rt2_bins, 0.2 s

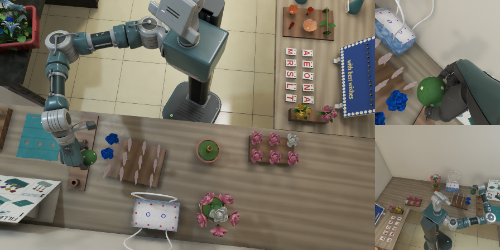R 611 -154 276, -1 0 -100, 83 55 -1, 39, tips 15 9 124, 15 84 125, 6 44 70, -10 41 62, -22 40 56. Base. Camera 495 241 1238, -19 -11 -97, -49 87 0

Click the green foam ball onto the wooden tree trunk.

0 109 159 140 128 127 137 155 128 128 128 128 128 128 128 128 129 128 128 128 128 128 128 128 128 128
